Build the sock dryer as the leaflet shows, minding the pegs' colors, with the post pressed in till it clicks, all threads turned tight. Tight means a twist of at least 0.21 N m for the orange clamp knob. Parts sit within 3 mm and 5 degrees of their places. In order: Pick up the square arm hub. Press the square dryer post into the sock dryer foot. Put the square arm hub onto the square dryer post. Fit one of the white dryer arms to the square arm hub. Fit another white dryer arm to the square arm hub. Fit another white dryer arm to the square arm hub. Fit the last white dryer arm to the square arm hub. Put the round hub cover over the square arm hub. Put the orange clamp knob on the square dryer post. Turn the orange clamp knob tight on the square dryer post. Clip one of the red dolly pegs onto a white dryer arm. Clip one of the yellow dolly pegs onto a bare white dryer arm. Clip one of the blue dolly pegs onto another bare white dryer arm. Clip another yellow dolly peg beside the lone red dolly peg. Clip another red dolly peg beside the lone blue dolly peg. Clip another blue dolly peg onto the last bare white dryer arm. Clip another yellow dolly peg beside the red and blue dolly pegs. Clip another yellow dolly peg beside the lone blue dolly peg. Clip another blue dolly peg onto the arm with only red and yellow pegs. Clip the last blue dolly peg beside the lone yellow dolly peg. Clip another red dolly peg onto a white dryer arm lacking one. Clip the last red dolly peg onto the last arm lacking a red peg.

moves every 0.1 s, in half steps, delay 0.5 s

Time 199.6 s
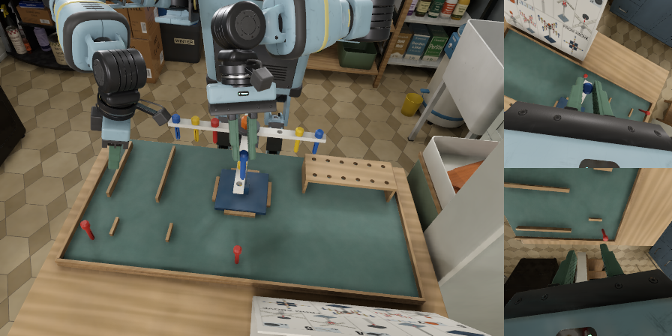C548 R432641371474596493527500404042e406579440 L504612352511586450402501480017e563575421

R477548478500484500500
R493524490
R500508497
hold
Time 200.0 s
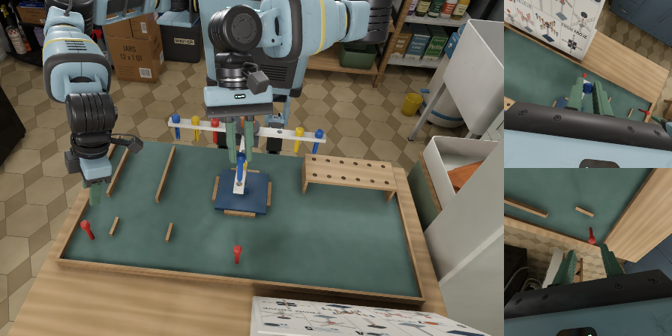C548 R419659359477596485557501418042e404591438 L503614352511586450402501480017e562576421

hold
L500512500499500502500
L500524500499500504500
L501534498
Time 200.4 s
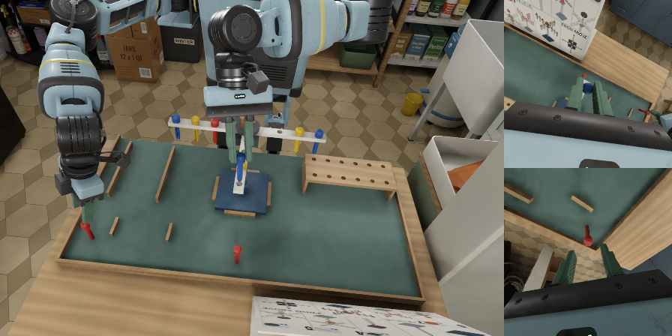C548 R415667355479596483566501425042e405598437 L503614352511586450402501480017e562576421

R500502500 L501540498
R497514498 L500552500
R495528494 L499568502
R493532492 L498570499
R493530492 L500560500
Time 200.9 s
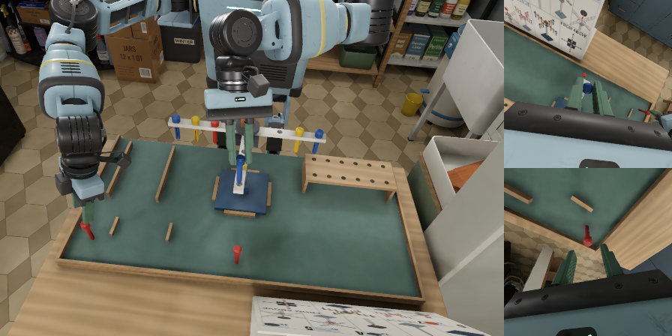C548 R415667355479596483566501425042e405598437 L503616352510586450402499480017e563577421

R495526494 L499538502
R495524496
R495516496 L500506500
R498508496498500499467 L500498500503500500516
